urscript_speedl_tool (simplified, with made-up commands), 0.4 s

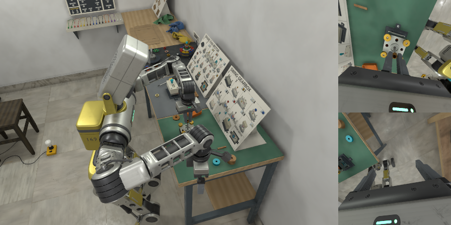R 69 763 497, 0 100 0, 0 0 -100, 110. L 53 875 906, 0 100 0, -96 0 -28, 13. Base. Camera 1055, -3 67 74, 100 5 0

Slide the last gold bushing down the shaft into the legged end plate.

right: speedl(in_tool([0.000, 0.000, 0.000, 0.00, 0.00, 0.00]), a=5)
right: rq_move(0)
left: speedl(in_tool([0.000, 0.000, 0.017, 0.00, 0.00, 0.00]), a=5)
left: rq_move(255)
set_base([0.000, 0.000, 0.000])
